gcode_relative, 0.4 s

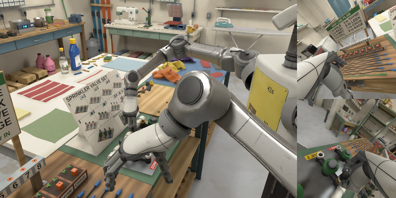R 595 -240 925, 0 0 -100, 12 99 0, 21, tips 15 31 134, 27 68 136, 7 68 136, -11 47 60. L 561 333 1179, 0 0 -100, -100 0 0, 104, tips 9 10 133, 25 -112 135, 7 -113 135, -11 -113 131. Base. Camera 560 716 1567, -4 -89 -46, -100 4 1

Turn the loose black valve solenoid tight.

T1 G91 G1 X-0.4 Y0.4 Z-0.1 A-0.1 B0.2 C28.3 S28.1
T1 M100 (thumb) -0.9 -5.9 -0.7
T1 M100 (index) -1.1 6.1 -0.8
T1 M100 (middle) -0.5 6.3 -0.5
T1 M100 (ring) 0.0 0.1 1.4
T2 G91 G1 X-0.5 Y0.0 Z0.2
